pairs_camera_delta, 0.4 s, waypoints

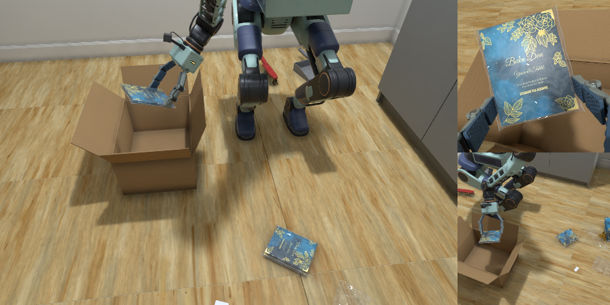R -227 -191 1029, -60 77 23, -52 -59 62, 110. Camera 951, 0 -71 -70

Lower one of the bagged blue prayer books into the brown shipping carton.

position x=-35 y=+20 z=+89 rotation rx=+4.5 ry=+16.3 rz=+2.4 grip=-11
